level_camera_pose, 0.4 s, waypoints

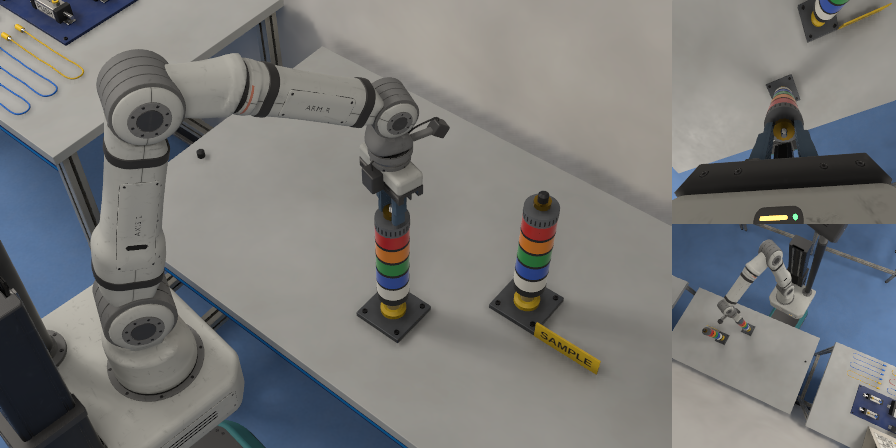R 25 1145 1021, 0 100 -1, 53 -1 -85, 29. Base. Camera 2194, -4 75 66, 100 6 0
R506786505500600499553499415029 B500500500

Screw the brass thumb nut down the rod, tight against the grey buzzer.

R506786506500600499579499438044
